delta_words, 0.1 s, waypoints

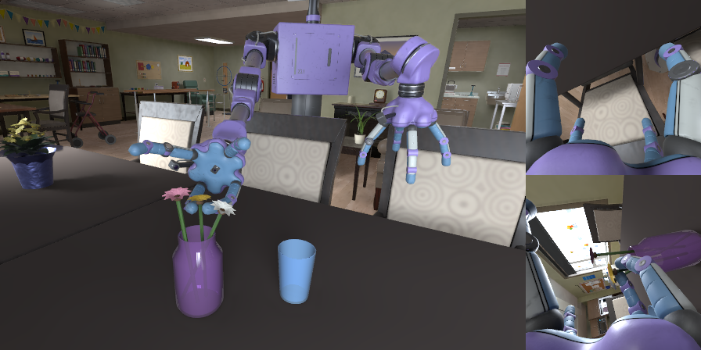R -113 215 513, -12 22 -97, 80 60 4, 142, tips 0 -141 158, 18 -1 180, -2 20 182, -140 0 160. L 398 209 814, 11 99 13, -97 8 23, 195, tips 0 110 179, 110 0 179, 0 -110 179, -110 0 179. Camera 1177, 1 31 95, 100 -2 0

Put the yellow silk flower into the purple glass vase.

R up 1 tipaway 0 open 5t500499500i506500500m500505500r500500500 L right 0 cw 1
